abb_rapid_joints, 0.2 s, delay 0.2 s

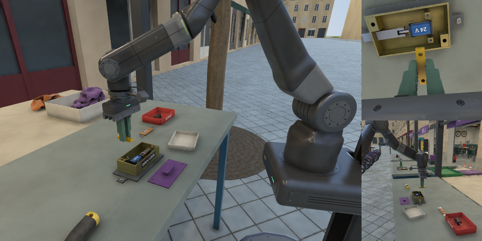R joints -15 47 70 0 62 34, 641 83 104, 1 0 -100, 33 94 0, 11. Torso joints 478. Base. Camera 365 643 404, 16 -91 -38, -99 -17 0
MoveAbsJ [-14.5,47.2,70.0,-0.2,62.2,33.7], vmax, fine, tool0;
g_MoveTo 11.0;
Set_torso [477.9];
Set_base [0.0,0.0,0.0];

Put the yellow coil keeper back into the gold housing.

MoveAbsJ [-18.3,47.2,76.7,-0.2,55.8,33.9], vmax, fine, tool0;
g_MoveTo 0.3;
Set_base [0.0,-0.1,0.0];
